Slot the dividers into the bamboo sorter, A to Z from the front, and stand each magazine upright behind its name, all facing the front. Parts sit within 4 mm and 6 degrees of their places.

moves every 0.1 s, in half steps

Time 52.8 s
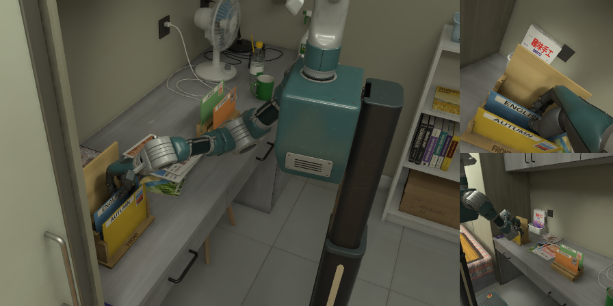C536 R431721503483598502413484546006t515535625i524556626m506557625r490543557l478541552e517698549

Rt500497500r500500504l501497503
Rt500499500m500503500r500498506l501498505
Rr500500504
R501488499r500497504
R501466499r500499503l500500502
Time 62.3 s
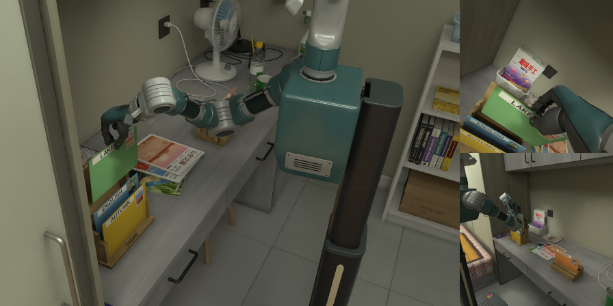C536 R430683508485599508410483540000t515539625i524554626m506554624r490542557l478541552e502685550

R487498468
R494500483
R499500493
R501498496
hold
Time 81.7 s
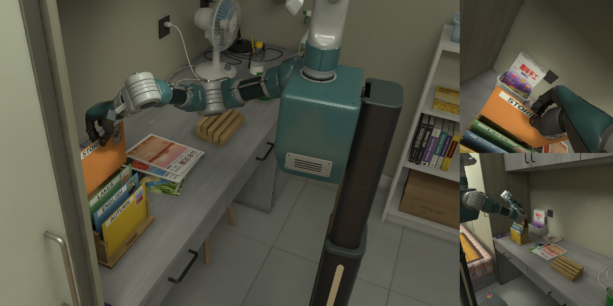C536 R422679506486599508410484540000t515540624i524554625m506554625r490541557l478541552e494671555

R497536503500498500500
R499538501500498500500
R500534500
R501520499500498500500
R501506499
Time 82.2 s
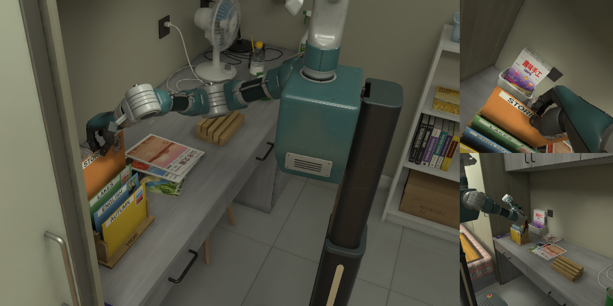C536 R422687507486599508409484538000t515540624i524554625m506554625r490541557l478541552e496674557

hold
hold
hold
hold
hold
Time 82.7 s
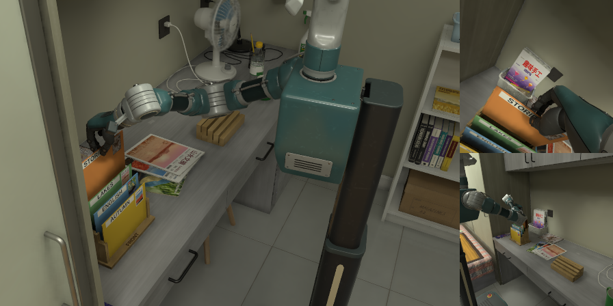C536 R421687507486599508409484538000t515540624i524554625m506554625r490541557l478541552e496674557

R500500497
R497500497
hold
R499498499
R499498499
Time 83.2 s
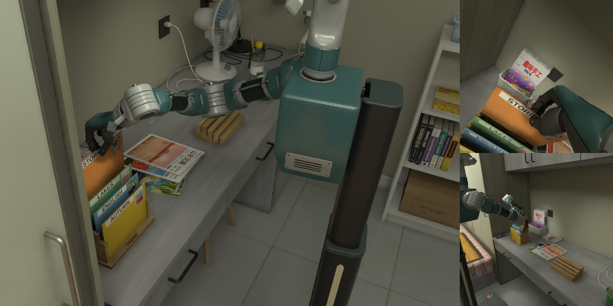C536 R421687507486599508409484538000t515540624i524554625m506554625r490541557l478541552e496674557

R497498500
hold
hold
hold
Rt500507498m500499500r500501500
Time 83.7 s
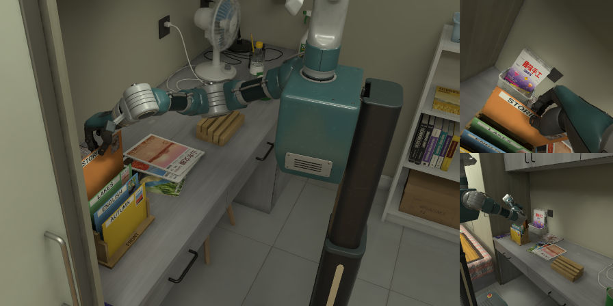C536 R420687507486599508409484538000t515540624i524554625m506554625r490541557l478541552e496673557

hold
hold
Rm500497499
hold
hold
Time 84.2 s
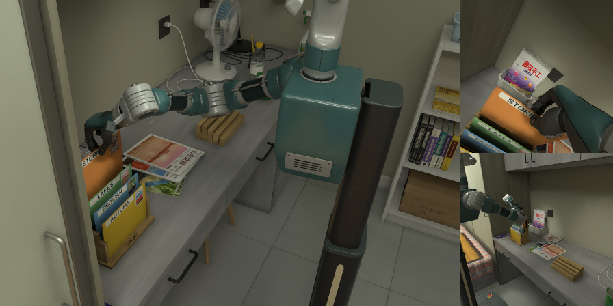C536 R420687507486599508409484538000t515540624i524554625m507554625r490542557l478541552e496673557

R501500496
R501500496501502501500
R503500494503504500500
hold
R503498494501504499500
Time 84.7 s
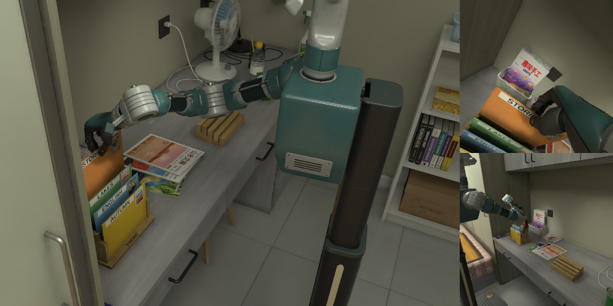C536 R420687507486599509410484540000t515540624i524554625m507554625r490542557l478541552e496673556

R503498497501504499500
hold
hold
hold
hold
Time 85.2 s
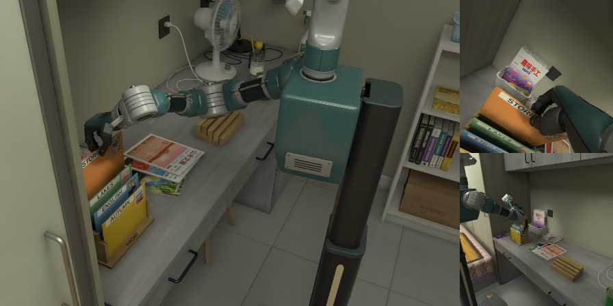C536 R421687507487599510410484541000t515540624i524554625m507554625r490542557l478541552e495673555

hold
hold
hold
R501506496
R501512496501498501500
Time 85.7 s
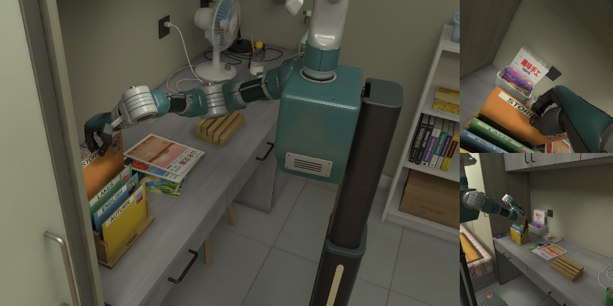C536 R420688507487599510410484541000t515540624i524554625m507554625r490542557l478541552e495673555

R503516497
R501514499
R501510499
hold
hold
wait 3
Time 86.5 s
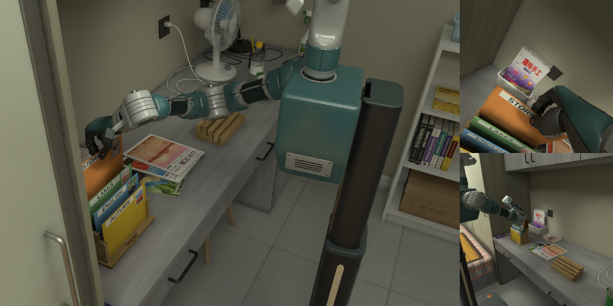C536 R420690507486598510410483540000t515540624i523554625m507554625r490542557l478541552e496675555

hold
R501498496t501507498m499496498
R501496496
R501496496
R503496497503500500500
hold
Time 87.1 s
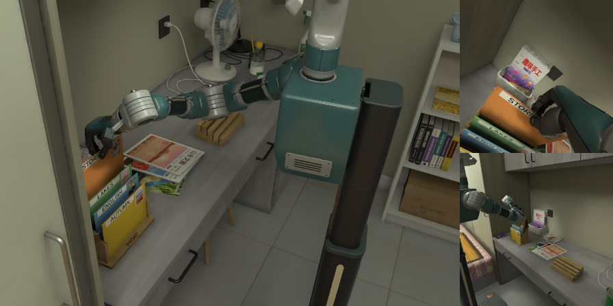C536 R421690507486598511410483540000t515540624i524554625m506554625r490542557l478541552e496674555

R503498497503500500500
R503504497
R503508497
R501508499
hold
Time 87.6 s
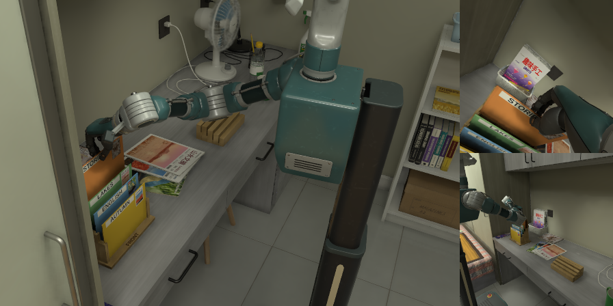C536 R421691507486598512410483540000t515540624i524554625m506554625r490542557l478541552e496675555

hold
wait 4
R501510496501500501500t502511496i499495498m500495497
R501520496503500503500t502512495i499494498m500494497r500501499
R503524494506500511500t502513495l500501499
R504518496509500520500m499493497e513510510
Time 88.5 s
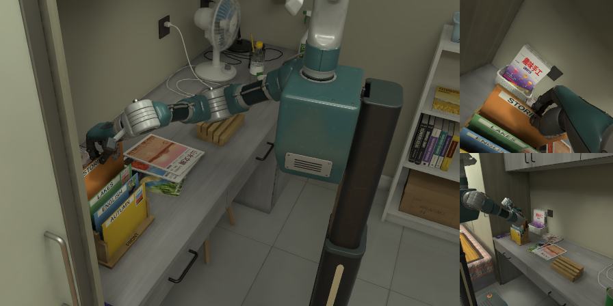C536 R420695507482597514411477539000t515541624i524554625m507554625r490543557l478542552e497676555

R507518496512502528500t501512496r500501499e516512513
R507516496516502532500
R508520494517500534500
R508520494516500532500
R507520496515500534500
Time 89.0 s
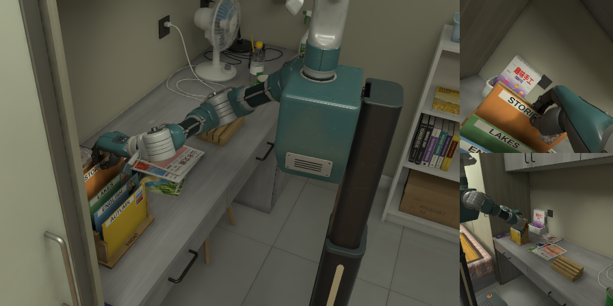C536 R421699506456586526421450535000t515541624i524555626m506555626r490543556l478542551e502680557

R506520497513500532500
R506520497513500527500
R503520497509500520500
R503524497506500511500t502511496i498491497e504506499
R501528499
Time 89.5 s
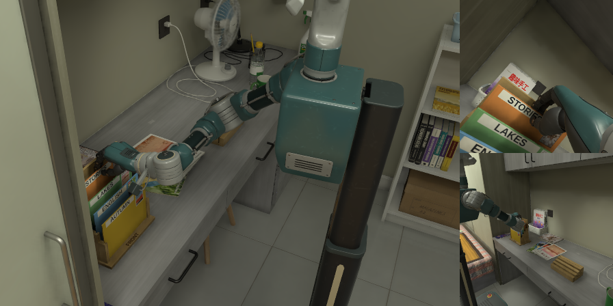C536 R422704506442575532431434530001t515541624i524557626m506555626r490543556l478542551e505684557

R500528500
R501526499
R501516499
hold
R500504497501500501500
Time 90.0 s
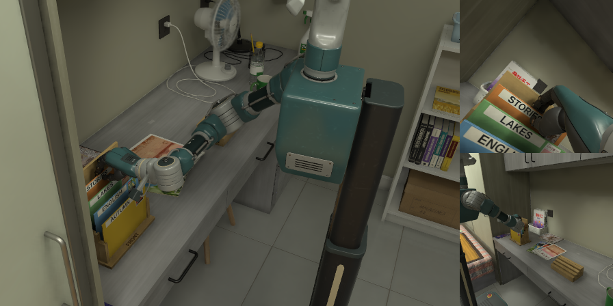C536 R422708506442575532431434530000t515541624i524557626m506556626r490543556l478542551e506686557

hold
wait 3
R503504497t501505499i499495499m500495498
Rt501500500i500499500m500499500
R503504497t500499500i500501500m500501500
R503500497t500498500i500501499m500501499
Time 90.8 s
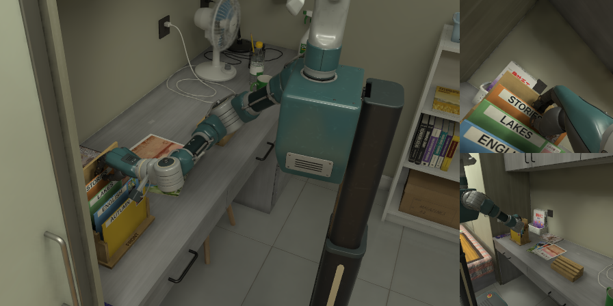C536 R422708506442575532432434530003t515540624i525559627m506557627r490543556l478542551e506686557

R503480497t500497500i499501499m500502499
R503456500t500499500i500498499m500499499
R512434517499500499500t500495500i499504500m499505500r500499501l500500501e493474530
R526432542496500496500t500489500i500508499m500509499r500498503l501498503e506470551
R541444576494500492500t500484500i499514499m500514499r500497505l501497504e531472580
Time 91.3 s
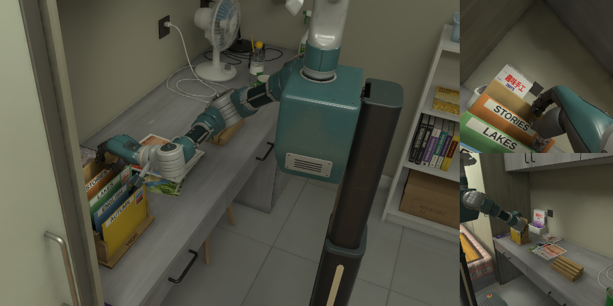C536 R424697510443576531431435531013t515534624i524563626m506562626r490542557l478542552e506682562

R554466603490500487500t500481500i500516499m501516499r500498506l500499504e558476598
R554482620488500483500t500481500i500517500m500517500r500500504l500499502e573470608
R548492625487500482500t500481500i500517500m500518500r500500504l500500502e585462605
R534504625487500479500t500481500i500517500m500518500r500500502e586454595
R521514627484502476500t501483500i500515500m500516500r500500502l501500502e584448585
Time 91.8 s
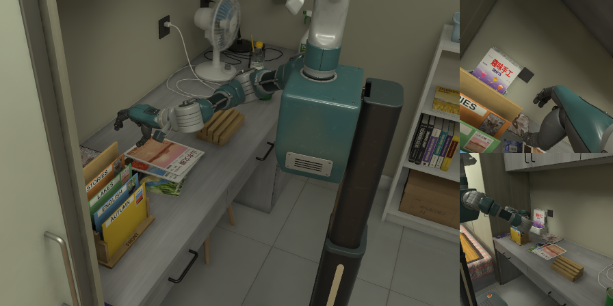C536 R436694540455586523422449537067t514506624i524588625m506588625r490540564l478539557e524673588

R504528627483502472500i500510500r500500502e574448570
R492538626481500471500l500500502e563450553
R482550622481500471500t500499500l500500502e547460538
R477556618481500471500e529468525
R479564613483500472500e514480514
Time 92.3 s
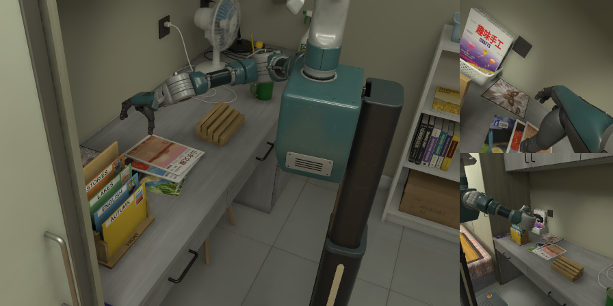C536 R435705571479597509413477543088t515495624i524598625m506598625r490540566l478539559e537662600

R482568611483500475500e504486507
R487576608484502476500e494494500
R493582605487502479500e486502495
R498588599488500483500
R504592596490500485500
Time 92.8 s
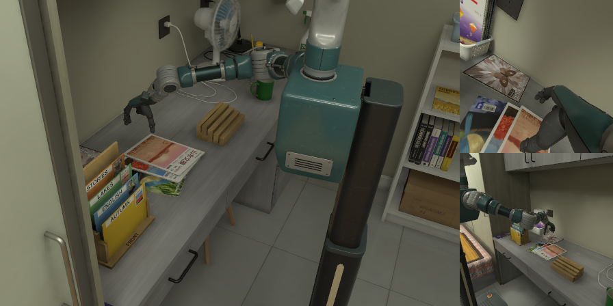C536 R432725598500600495411502545088t515495624i524598625m506598625r490540566l478539560e536661600

R507592590491500486500
R508588583494502489500
R508572566497502492500
R508550547497500494500
R504524521
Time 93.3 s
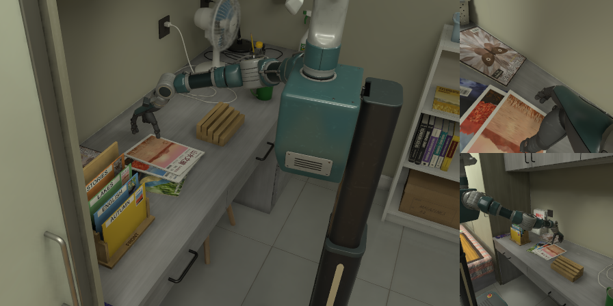C536 R434745617509599489412513545088t515495624i524598625m506598625r490540566l478539560e527667594

R503506506
hold
hold
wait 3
R503498497
R503502497
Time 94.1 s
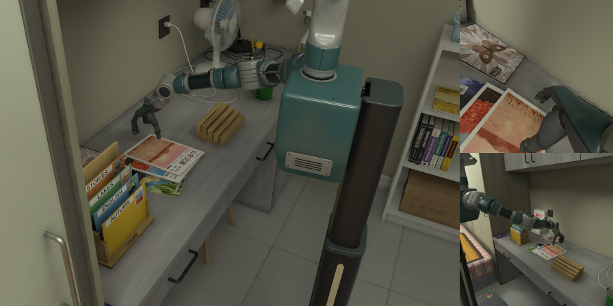C536 R434746619510599489412514545088t515495624i524598625m506598625r490540566l478539560e527667593

R506516497
R508532494
R513544493501500499500
R514546494
R511540494
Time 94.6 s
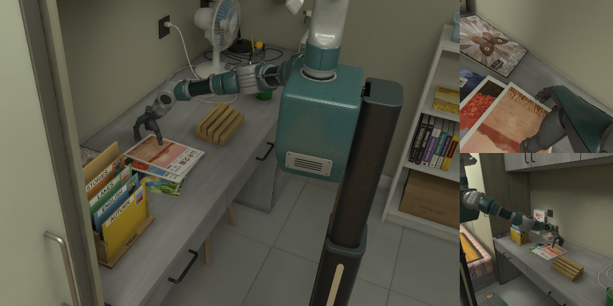C536 R436754618510599489412514545088t515495624i524598625m506598625r490540566l478539560e526671590

R507532493
R504524496
R506528494
R507528493m500503501
hold
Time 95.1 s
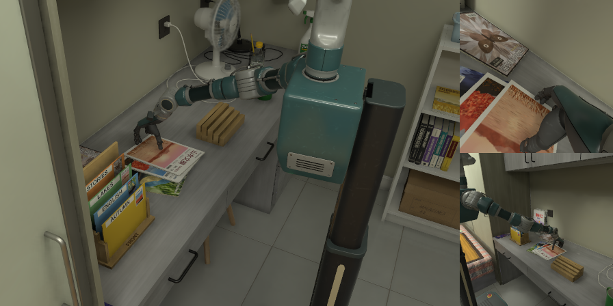C536 R435757618507599491411510545086t515495624i524597626m506595624r490540566l478539560e524673588

Rm501506502
Ri500501500
Rm501507502
R508518494i500502500m500508503
R503506497m500509502
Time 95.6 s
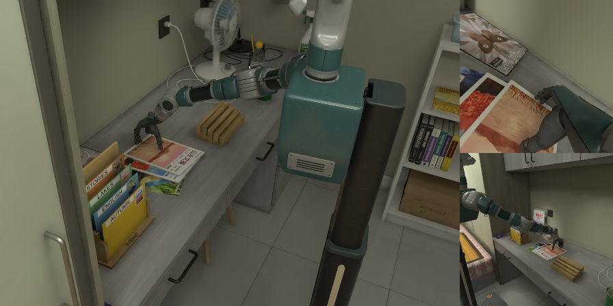C536 R435757618506599491411509545086t515495624i524598626m506595624r490540566l478539560e525673588

R493498501m500509502
R484496504m500511502
R477498509i500499500m500511501
R476500507m500502500
R487498502m500495499
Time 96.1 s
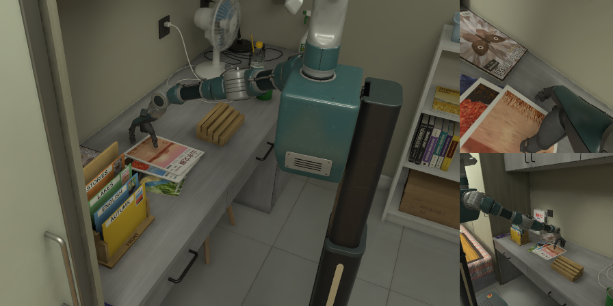C536 R430757621510599489412514545091t515495624i524598626m506604626r490540566l478539560e515672582

R507500493m500494499
R528500486
R548498477e571498553
R560496470
R567496462
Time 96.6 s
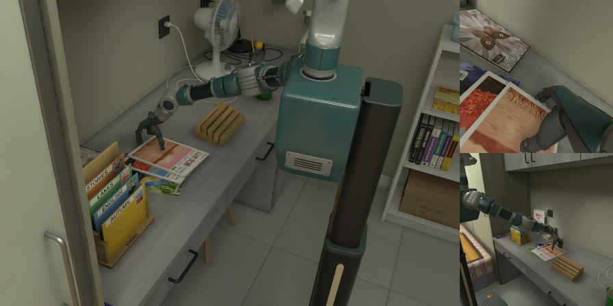C536 R439758617510599490412513545089t515496624i524599625m506600625r490540566l478539560e526672590

R572496458m500498500
R572496458m500497500
R573498460
R572500461m500497500
R572500461m500497500
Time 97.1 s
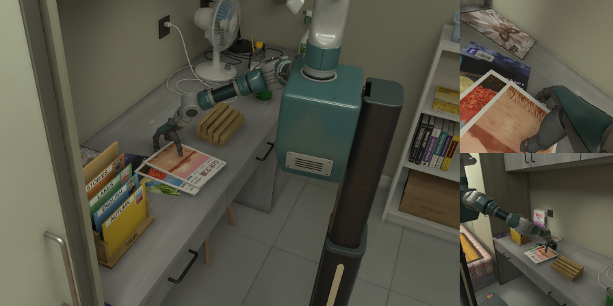C536 R457757607509599490412513545088t515496624i524599625m506599625r490540566l478539560e546669599

R572500461
R573500460m500497500
R572500461
R566500464
R556500468e534478511
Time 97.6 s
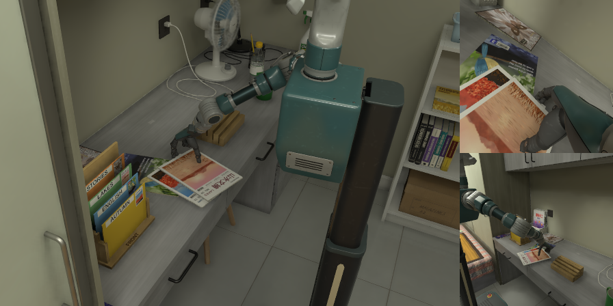C536 R474757599509599490412513545088t515495624i524599625m506597625r490540566l478539560e561664603

R541500475
Rm500499501
hold
Ri499499500m500500501
hold
R503498497
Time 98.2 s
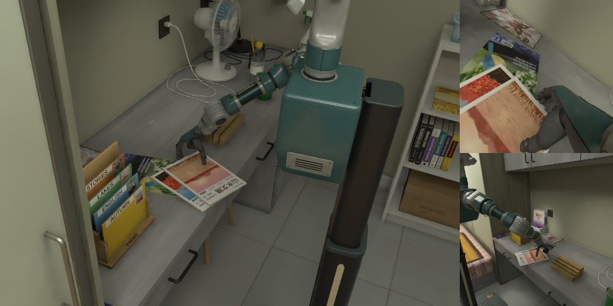C536 R477757597509599489412513545087t515495624i523598625m506597625r490540566l478539560e564662604

R503482497m500501500
R501462499i501500500
R499448499m500501500
R500452497
R500470497
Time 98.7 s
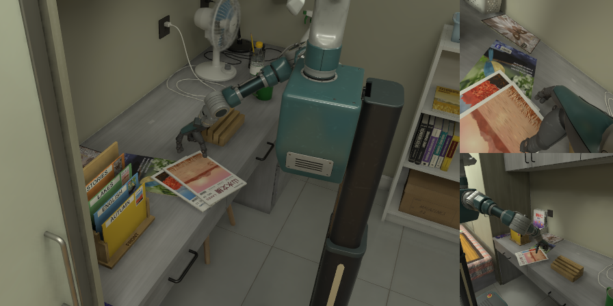C536 R478748596510599489412514545088t515495624i524598625m506598626r490540566l478539560e566657606

hold
R501498499
hold
hold
R501498493503506500500
R500498492503512500500
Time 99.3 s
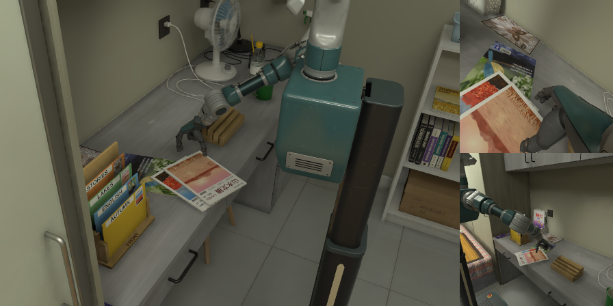C536 R478747596510599490412514546088t515495624i524598625m506599626r490540566l478539560e566657606

R500500486503520500500
R498500484504526501500
R500502480504530501500
R500500483504530501500
R498500484503522500500
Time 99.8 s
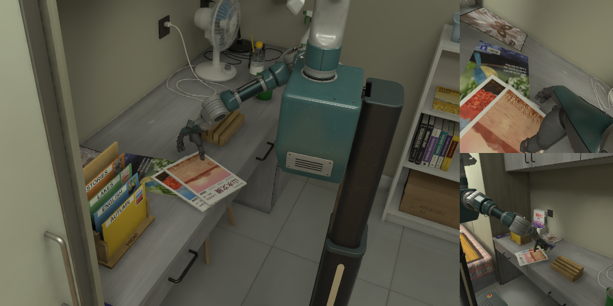C536 R477748593507599491424511565088t515495624i524598625m506599626r490540566l478539560e565661604

R498500490503516500500
hold
hold
hold
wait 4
R507520493
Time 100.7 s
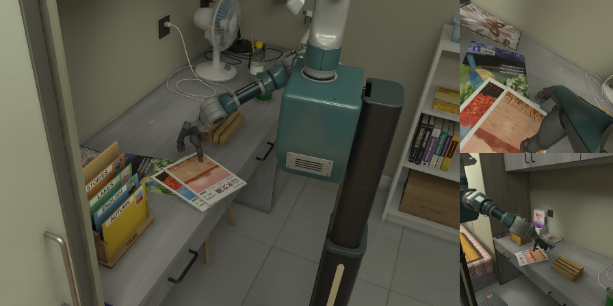C536 R477748592506599491429510570088t515495624i524598625m506599626r490540566l478539560e564663604

R511540489
R513550487
R507542493503500500500
R504536493
R504530496
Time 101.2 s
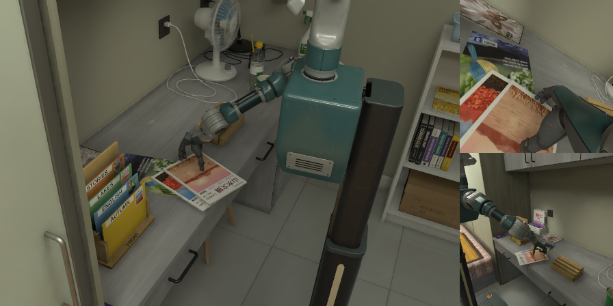C536 R478756591505600493429508570087t515495624i524598625m506597625r490540566l478539560e563668601

R506528494
hold
Rm501503502
R507522496i499500500m502504502
R507522496493500493500m502504503
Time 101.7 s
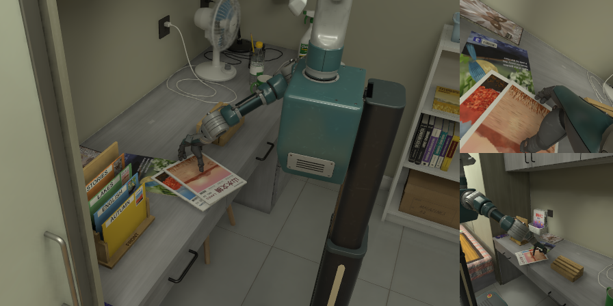C536 R477757591503600496429505570087t515495624i524598625m506596624r490540566l478539560e563669601

Ri499501500m502505503
R506516497
R501504499m502506503
R494498506
R486494511i500499500m501507502
R480496517e484490504
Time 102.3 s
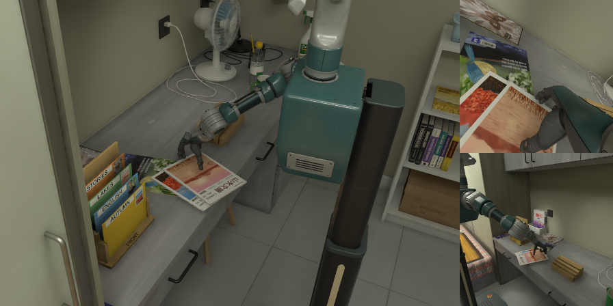C536 R476756592505600494429508570088t515495624i523599625m508599627r490540566l478539560e562668601

R479500519m500504499
R489502511m499497498
R503506497
R515506484m499497499
R527504473
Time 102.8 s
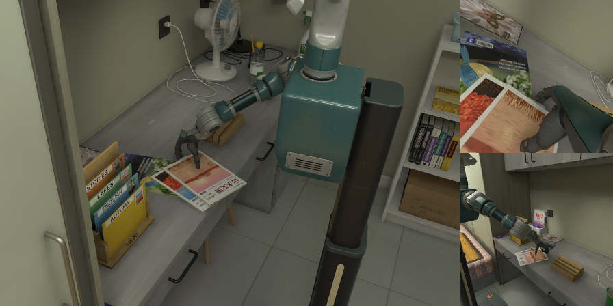C536 R475757594506600492429510570088t515495624i523598625m507599625r490540566l478539560e560668601

R534502466
R538502461
R531502469i501500500m500498500
Rm500497500
hold
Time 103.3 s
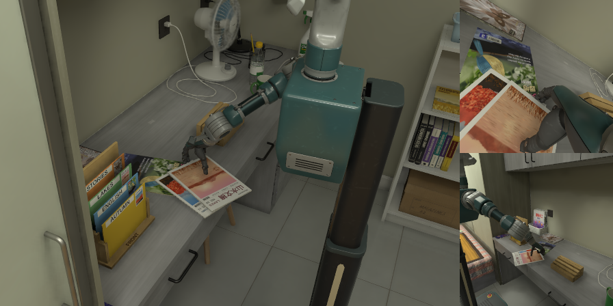C536 R482757587506600493429509570089t515495624i524599625m506599625r490540566l478539560e564668602

R500500497m500498501
hold
R501496496m500498501
R503480497
R501462499
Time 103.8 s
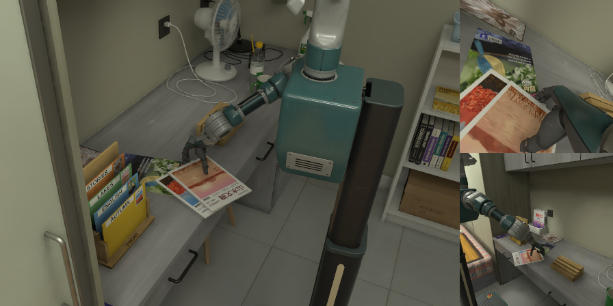C536 R482756587506600492429510570088t515495624i524598625m506598626r490540566l478539560e565667602

R500450500
R500452497m500501500
R501468499
hold
hold
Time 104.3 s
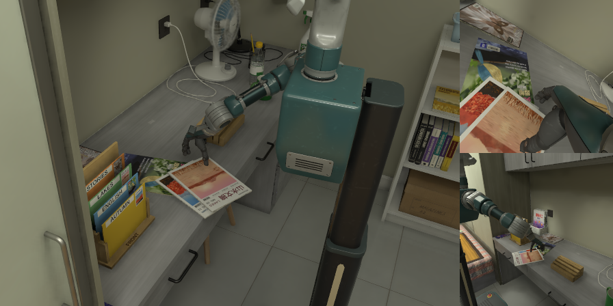C536 R482748587506600492429510570088t515495624i524598625m506598626r490540566l478539560e566663604

hold
hold
R503500494500504500500
R503500491500508500500
R504500490500508500500
R503500491500508500500
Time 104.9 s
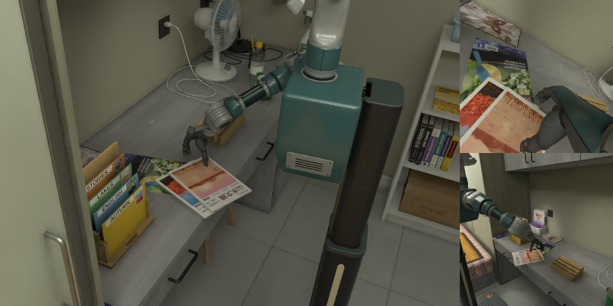C536 R482748586506600492432510573088t515495624i524598625m506598626r490540566l478539560e566664604

hold
hold
R503498497
hold
hold
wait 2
